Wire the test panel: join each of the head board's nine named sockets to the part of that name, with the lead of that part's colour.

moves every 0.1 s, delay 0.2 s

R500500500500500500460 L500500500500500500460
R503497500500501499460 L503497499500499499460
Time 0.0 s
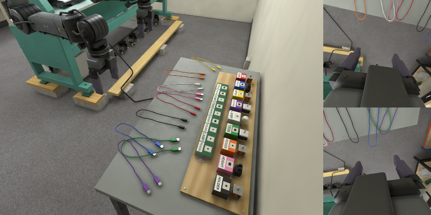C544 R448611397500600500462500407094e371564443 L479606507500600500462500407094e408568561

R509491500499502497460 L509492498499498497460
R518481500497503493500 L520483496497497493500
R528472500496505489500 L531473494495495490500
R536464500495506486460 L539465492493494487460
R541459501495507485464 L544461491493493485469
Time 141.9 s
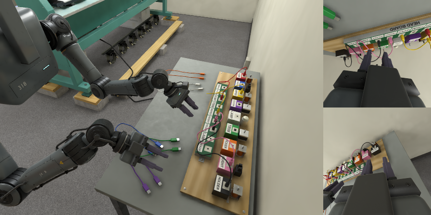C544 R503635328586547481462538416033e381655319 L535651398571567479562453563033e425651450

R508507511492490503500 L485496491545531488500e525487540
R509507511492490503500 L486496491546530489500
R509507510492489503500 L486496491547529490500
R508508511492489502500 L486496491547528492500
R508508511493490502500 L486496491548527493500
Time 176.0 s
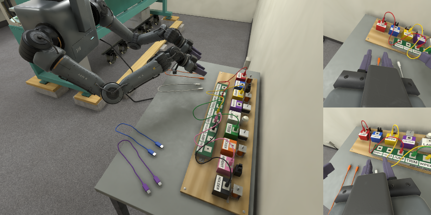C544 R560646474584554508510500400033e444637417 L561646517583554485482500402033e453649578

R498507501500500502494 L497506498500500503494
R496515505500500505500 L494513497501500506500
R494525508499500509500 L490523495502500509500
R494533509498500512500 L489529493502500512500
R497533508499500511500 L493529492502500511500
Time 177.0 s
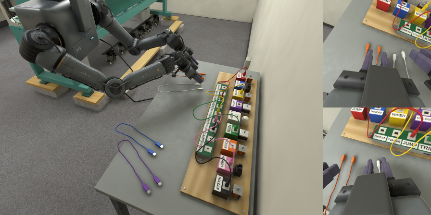C544 R560665479571570507510500400027e445636428 L558662513569571487481500402027e454653565

hold
L500500500
hold
hold
R500506500
R501513500
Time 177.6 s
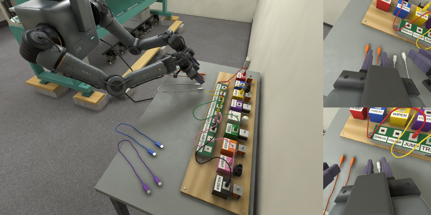C544 R561665479570571507510500400027e446635429 L559663513569571487481500402027e454653565

R501521501
R502525502
R501524501
R500519500
R500513500
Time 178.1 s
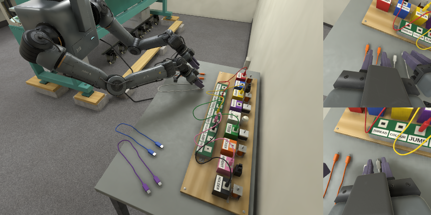C544 R562676480570571507510500400027e445635430 L559663513569571487481500402027e454653565

R500508500
hold
hold
R500501500500500500473
hold
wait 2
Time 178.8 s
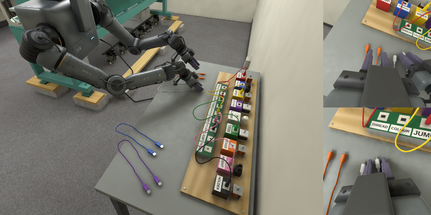C544 R562680480570571507510500400027e445636431 L559663513569571487481500402027e454653565

hold
hold
hold
R500496498 L499500497
R500491495 L498500493
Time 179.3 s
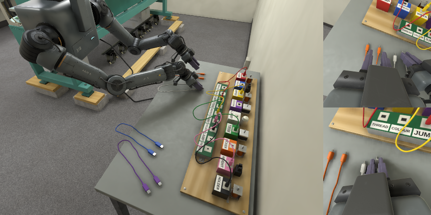C544 R562680480570571507510500401012e445636431 L559663513569571487481500402027e454653565

R499486485 L495499480
R498485474 L493499467
R496489462e493508472 L493500458
R496493456 L496502460
R497497464 L503504472
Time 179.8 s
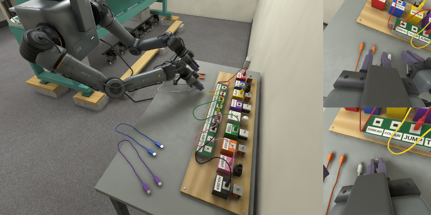C544 R561674472570571507510500400012e443639422 L557663502569571487481500402027e457652561

R498498479 L508507485
R499499492 L507505496
L504502499
R500500500
hold
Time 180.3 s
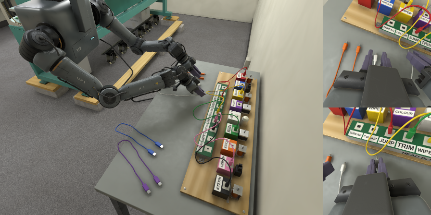C544 R560673458570571507510500401012e440641416 L559665491569571487482500402027e461649559

hold
hold
L500506500
L499513499
L498521499e501496512
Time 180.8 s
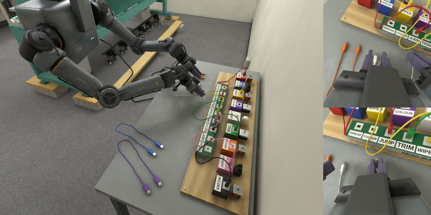C544 R560673458570571507510500400012e440641416 L559666491569571487481500402027e461649559

L498526500
L499524500
L499520499
L500513499
L500508500500500500473
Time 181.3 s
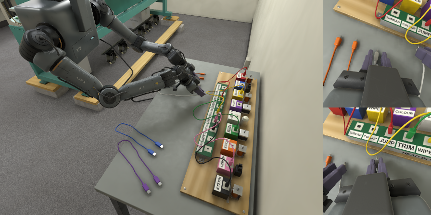C544 R560673458570571507510500400012e440641416 L558678491569571487482500402027e461648564

hold
hold
hold
L500502498500500500500
hold
